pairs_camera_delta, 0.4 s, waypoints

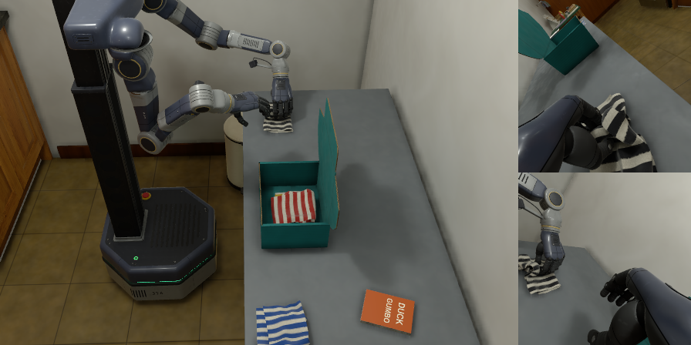R -18 -180 1697, 32 53 78, 79 -61 9, 52, tips 15 13 124, 21 80 126, 4 81 126, -13 80 122, -28 82 110. L 68 -223 2001, 1 75 67, -4 -67 75, 1, tips 16 -42 122, 20 -58 124, 4 -58 124, -13 -56 122, -28 -58 109. Base. Camera 2044, 0 -72 -69

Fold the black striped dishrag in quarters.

R: position x=+0 y=+0 z=+0 grip=+1 thumb thumb_x=+1 thumb_y=+0 thumb_z=+0 index index_x=+0 index_y=+0 index_z=+0 middle middle_x=+0 middle_y=-1 middle_z=+0 ring ring_x=+0 ring_y=+0 ring_z=+0 little little_x=+0 little_y=+0 little_z=+0 | L: position x=+0 y=-19 z=-19 rotation rx=+0.1 ry=+0.0 rz=-0.1 grip=-1 thumb thumb_x=+0 thumb_y=-5 thumb_z=-2 index index_x=+0 index_y=+4 index_z=-1 middle middle_x=+0 middle_y=+2 middle_z=-1 ring ring_x=+0 ring_y=+1 ring_z=+0 little little_x=+0 little_y=+0 little_z=+0 | base forward=+0 left=+0 turn_left=+0.0
